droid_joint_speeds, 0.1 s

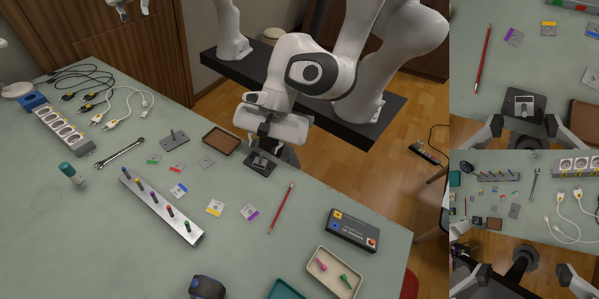R joints 84 -10 -68 124 12 40 -184, 620 -183 329, 25 37 -90, 24 -92 -31, 80. L joints 38 16 -34 139 -86 5 -66, 561 278 83, 47 18 -86, 37 -93 1, 51. Camera 919 492 539, -45 -47 -76, -71 70 -1

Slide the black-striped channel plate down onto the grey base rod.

[0.00, 0.00, 0.00, 0.00, 0.00, 0.00, 0.00, 0.00, 0.00, 0.00, 0.00, 0.00, 0.00, 0.00, 0.00, 0.36]
